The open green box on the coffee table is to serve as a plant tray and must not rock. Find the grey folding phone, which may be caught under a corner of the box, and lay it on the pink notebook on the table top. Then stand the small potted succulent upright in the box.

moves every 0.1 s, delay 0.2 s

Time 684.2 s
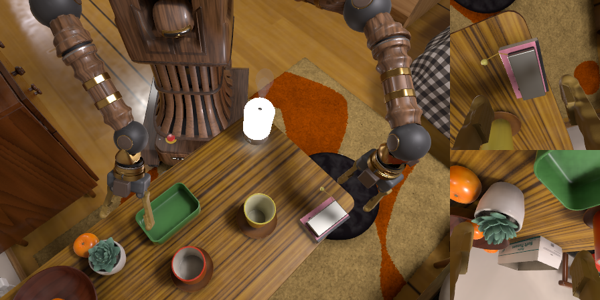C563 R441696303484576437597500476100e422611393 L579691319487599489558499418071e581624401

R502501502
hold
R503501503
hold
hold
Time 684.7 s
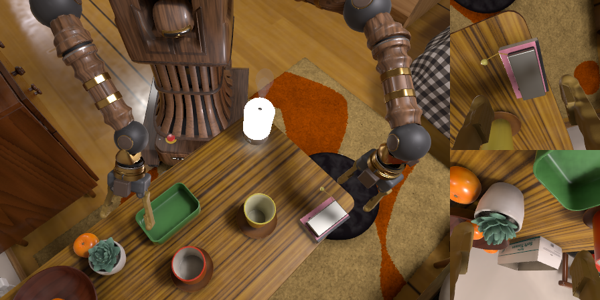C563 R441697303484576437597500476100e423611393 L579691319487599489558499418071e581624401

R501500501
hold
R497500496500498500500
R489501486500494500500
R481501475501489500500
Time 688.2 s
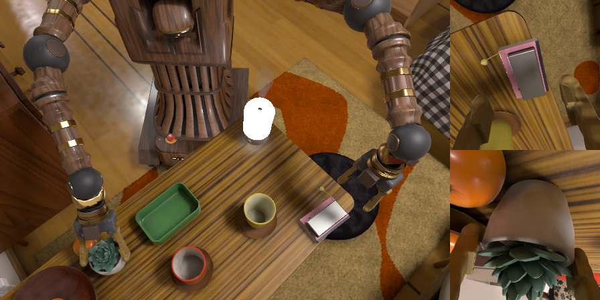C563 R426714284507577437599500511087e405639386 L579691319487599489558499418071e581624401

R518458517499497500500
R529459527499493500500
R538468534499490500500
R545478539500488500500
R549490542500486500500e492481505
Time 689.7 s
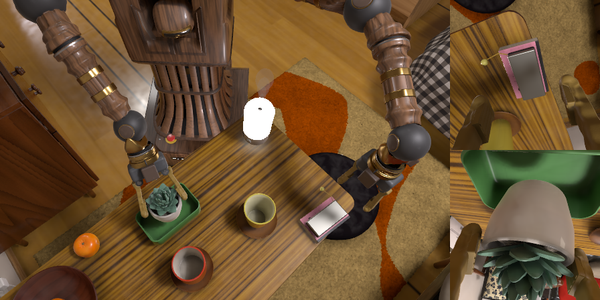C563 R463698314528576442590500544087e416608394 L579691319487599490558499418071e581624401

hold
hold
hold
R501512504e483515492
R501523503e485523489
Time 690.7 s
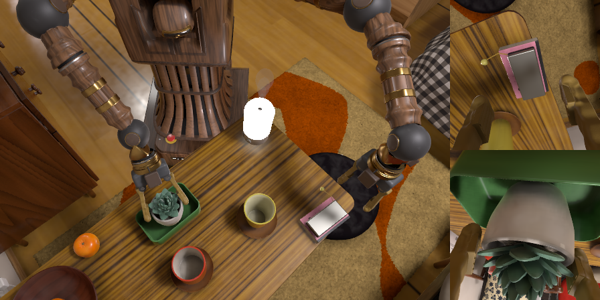C563 R462710314528576442590500543087e414617390 L579691319487599489558499418071e581625401

Re487512496
R500502502500500499500
hold
hold
hold
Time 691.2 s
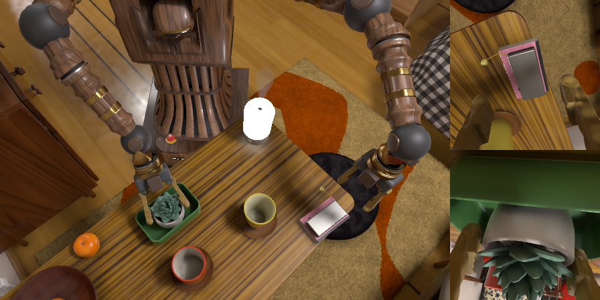C563 R462713313528576442590500543087e412621389 L579691319487599489558499418071e581625401

R501502503500500501513
hold
hold
hold
hold
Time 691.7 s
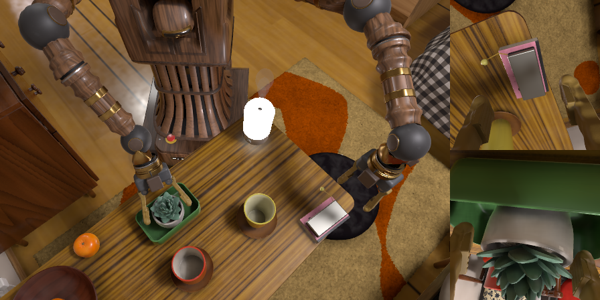C563 R462713314528576442590500544100e413621389 L579691319487599489558499418071e581625401

hold
hold
hold
R500502502
hold
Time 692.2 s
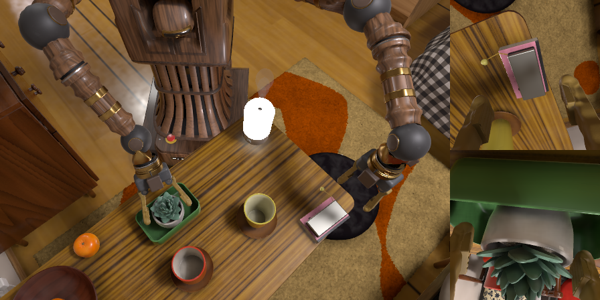C563 R462713314528576442590500544100e413621389 L579691319487599489558499418071e581625401

hold
hold
R501487502e494490503
R501472503e499476507
R501455506500499500500e501461514
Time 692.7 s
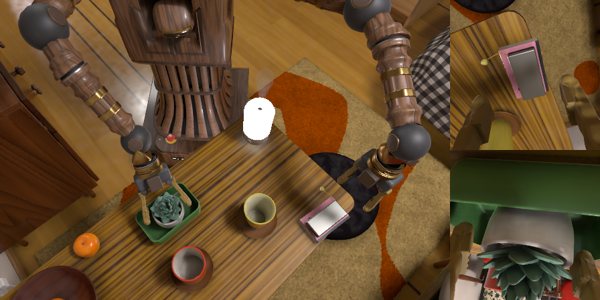C563 R462713314528576442590500543100e413620389 L579691319487599489558499418071e581625401

R498447509e492458516
R495444515
R492446523
R489460531
R487475534e469473517
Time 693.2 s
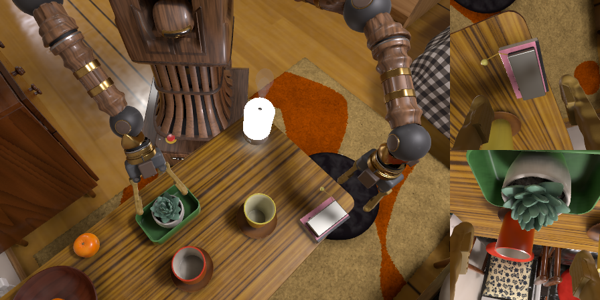C563 R461691317528576442590500544100e415600398 L579691319487599490558499418071e581624401

R491489527
R495498516
hold
hold
hold
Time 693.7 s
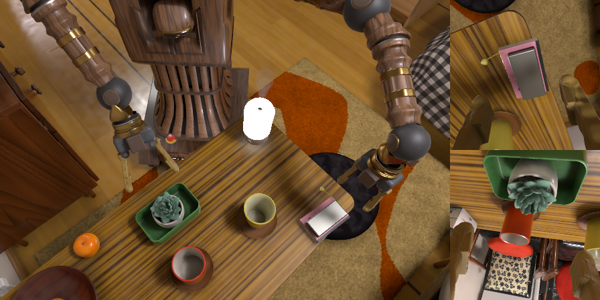C563 R457684325529576442590500544100e411591404 L579691319487599490558499418071e581625401

hold
hold
hold
hold
hold
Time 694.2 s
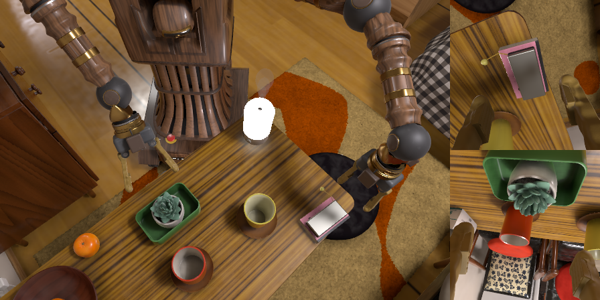C563 R457684325529576442590500544100e410592404 L579691319487599489558499418071e581625401

hold
hold
hold
hold
hold
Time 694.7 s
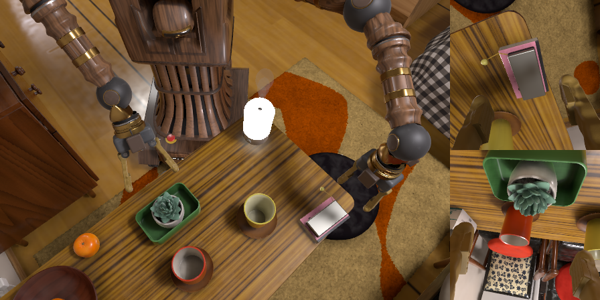C563 R457684325529576442590500544100e411592404 L579691319487599489558499418071e581625401

hold
hold
hold
hold
hold
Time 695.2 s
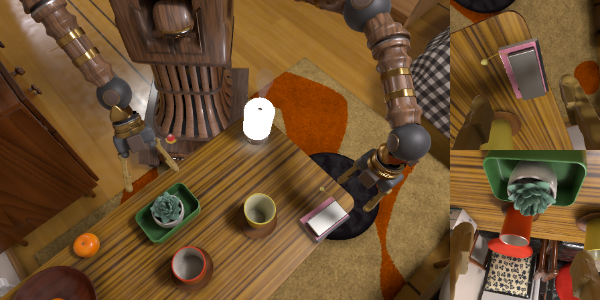C563 R457684325529576442590500544100e411592404 L579691319487599489558499418071e581625401

done
